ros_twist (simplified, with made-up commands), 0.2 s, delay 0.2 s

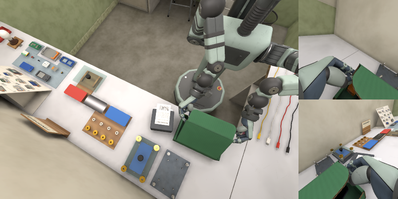R 562 -111 143, 73 46 -50, 42 -89 -20, 3, tips 14 32 105, 22 50 107, 5 46 106, -8 37 47. L 575 97 144, 64 -57 -50, -56 -80 20, 2, tips 13 -29 105, 21 -44 106, 5 -45 106, -9 -36 47. Base. Camera 740 -191 809, -29 -18 -94, -39 92 -6

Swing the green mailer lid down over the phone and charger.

right_twist: {linear: {x: -0.022, y: -0.002, z: -0.040}, angular: {x: -0.03, y: -0.14, z: 0.04}}
right_gripper: {position: 0.000}
right_thumb: {thumb_x: 0.000, thumb_y: 0.000, thumb_z: 0.000}
right_index: {index_x: 0.000, index_y: 0.000, index_z: 0.000}
right_middle: {middle_x: 0.000, middle_y: 0.000, middle_z: 0.000}
right_ring: {ring_x: 0.000, ring_y: 0.000, ring_z: 0.000}
left_twist: {linear: {x: -0.023, y: 0.007, z: -0.040}, angular: {x: -0.01, y: -0.15, z: -0.03}}
left_gripper: {position: 0.000}
left_thumb: {thumb_x: 0.000, thumb_y: 0.000, thumb_z: 0.000}
left_index: {index_x: 0.000, index_y: 0.000, index_z: 0.000}
left_middle: {middle_x: 0.000, middle_y: 0.000, middle_z: 0.000}
left_ring: {ring_x: 0.000, ring_y: 0.000, ring_z: 0.000}
cmd_vel: {linear: {x: 0.000, y: 0.000}, angular: {z: 0.00}}
